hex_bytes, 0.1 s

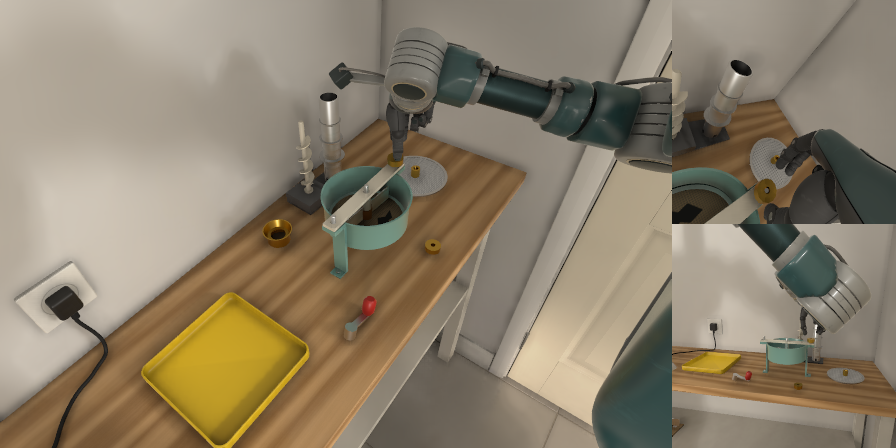R 90 457 649, 0 100 1, 14 -1 99, 41, tips 15 19 124, 24 75 125, 7 75 125, -10 40 66, -21 39 60. Base. Camera 640, -3 71 70, 100 4 0

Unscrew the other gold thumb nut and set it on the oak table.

8058008038008008009538008008008007EE8008007F3800800800800800800800800800800
